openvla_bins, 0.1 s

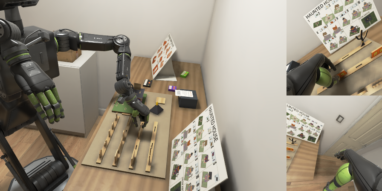R -278 35 638, -7 85 52, 83 34 -45, 96, tips 15 -12 123, 21 106 124, 4 106 125, -13 107 122, -28 104 102. L -17 153 1140, -9 90 42, -98 -15 12, 8, tips 15 -31 124, 15 -63 125, 6 -44 74, -10 -40 66, -21 -39 59. Base. Camera 806, 7 -85 -52

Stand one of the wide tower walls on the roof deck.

128 128 128 128 128 128 255 128 128 128 128 128 128 128 128 128 128 128 128 128 128 128 128 132 131 128 127 128 21 128 128 128 128 128 128 128 128 128 128 128 128 128 128 128 128 128 128
